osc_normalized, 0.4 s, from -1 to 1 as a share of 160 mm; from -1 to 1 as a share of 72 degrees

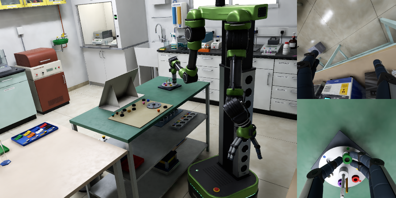R 14 -724 62, 0 0 -100, 44 90 0, 15, tips 0 -16 145, 12 16 147, -12 15 146. L 372 634 127, 25 28 -93, -95 23 -19, 126, tips 0 75 145, 12 -74 147, -12 -74 147. Base. Camera 1110 1389 848, -33 -87 -37, -92 39 -9

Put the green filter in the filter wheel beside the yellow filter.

[0.000, -0.003, -0.019, 0.000, 0.000, 0.000, 0.99, 0.000, 0.000, 0.000, 0.000, 0.000, 0.000, 0.000, 0.000, 0.000, 0.000, 0.000, 0.000, 0.000, 0.000, 0.000, -1.00, 0.000, 0.000, 0.000, 0.000, 0.000, 0.000, 0.000, 0.000, 0.000, 0.000, 0.000, 0.000]
